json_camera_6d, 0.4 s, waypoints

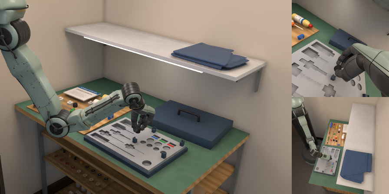R -34 140 1483, -17 86 47, 62 -28 73, 17, tips 20 38 148, 30 74 150, 8 73 150, -14 52 68. Base. Camera 1625, 6 -91 -40
{"arm": {"position": [-0.034, 0.140, 1.483], "rotation": [-0.763, -0.422, 0.490, 0.623, -0.277, 0.731], "gripper": 0.017, "thumb": [0.020, 0.038, 0.148], "index": [0.030, 0.074, 0.150], "middle": [0.008, 0.073, 0.150], "ring": [-0.014, 0.052, 0.068]}, "base": [0.000, 0.000, 0.000]}

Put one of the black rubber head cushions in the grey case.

{"arm": {"position": [-0.009, 0.173, 1.479], "rotation": [-0.741, -0.431, 0.515, 0.650, -0.267, 0.711], "gripper": 0.002, "thumb": [0.021, 0.046, 0.146], "index": [0.030, 0.068, 0.148], "middle": [0.008, 0.068, 0.148], "ring": [-0.014, 0.052, 0.068]}, "base": [0.000, 0.000, 0.000]}
